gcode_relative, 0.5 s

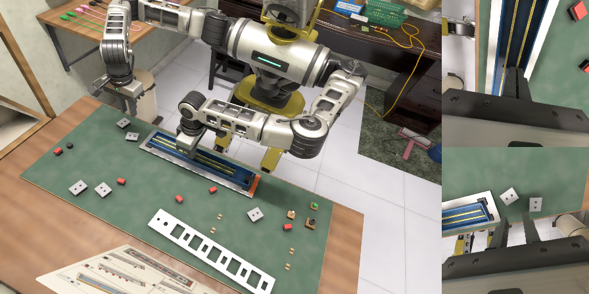R 385 -336 122, -1 0 -100, 7 -100 0, 27. L 379 -101 55, 0 0 -100, 100 7 0, 2. Base. Camera 809 156 728, -59 -22 -78, -47 87 11

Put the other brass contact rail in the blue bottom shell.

T2 G91 G1 X-0.4 Y0.3 Z-5.9 A0.0 B0.0 C0.0 S0.0
